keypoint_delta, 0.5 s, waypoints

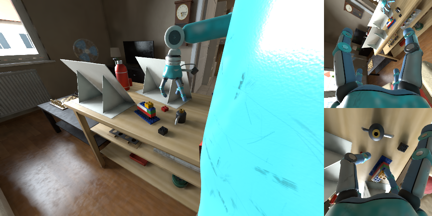R 44 192 462, 0 100 2, -89 1 -46, 47, tips 0 -30 123, 96 0 109, 0 31 123, -95 0 110. L -454 -67 -184, 37 26 89, 87 26 -43, 126, tips 0 73 123, 73 0 123, 0 -73 123, -73 0 123. Base. Head -60 30. Camera 340, 0 50 86, 100 0 0

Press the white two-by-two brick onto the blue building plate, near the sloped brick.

R700510478512501470488500524t500500500i500500500m500500499r499500499 L500500500500500500500500499 B500500500 E500500
